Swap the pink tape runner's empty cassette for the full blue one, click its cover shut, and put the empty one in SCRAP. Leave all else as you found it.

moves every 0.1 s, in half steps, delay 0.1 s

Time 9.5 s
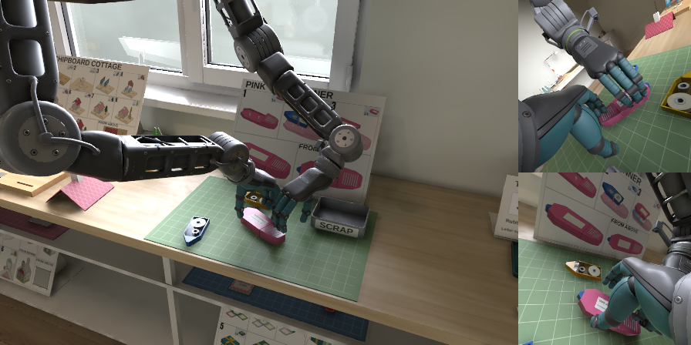C528 R500631452494600508576499565065t515507625i521587626m504587625r488587622e423552374 L521633440486598490583517553064t515492625i521414626m504414625r488413622e500549516

R502502499
hold
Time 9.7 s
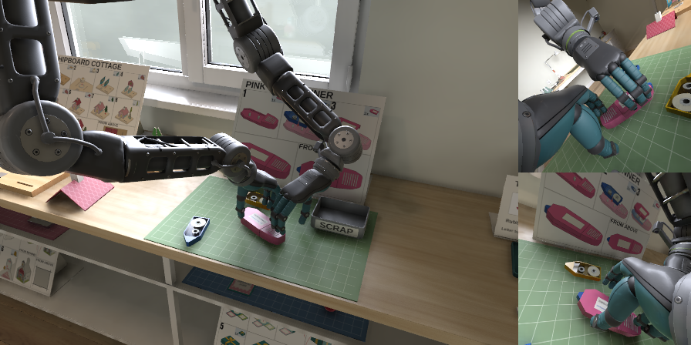C528 R500632452494599509576499565065t515507625i521587626m504587625r488587622e424552374 L521633439486598489583518553064t515492625i521414626m504414625r488413622e499549515

R500500500
hold
hold
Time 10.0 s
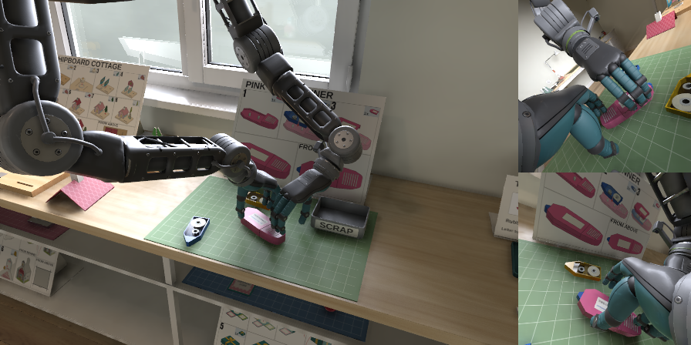C528 R500632452494599509576499565065t515507625i521587626m504587625r488587622e424552374 L521633439486598489583518553064t515492625i521414626m504414625r488413622e499549515

R500512500t500504500i500495500m500495500r500495500 L495508508
R498524501 L491514512500502500500
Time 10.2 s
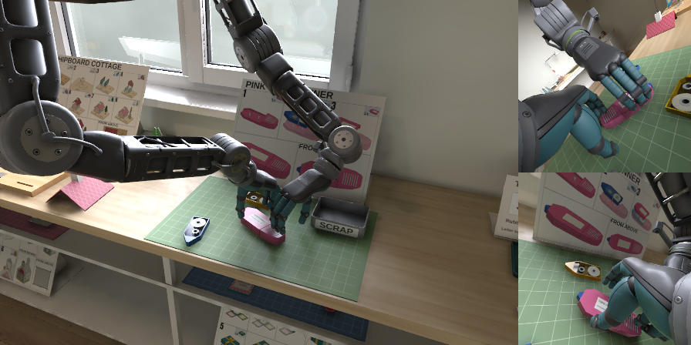C528 R500632452494599509576499565065t515507625i521587626m504587625r488587622e424552374 L521633439486598489583518553064t515492625i521414626m504414625r488413622e499549515

R499524503499500498500t500504500m500495500r500495500 L491518512
R500520500t500504500i500495500m500495500r500495500 L496516505
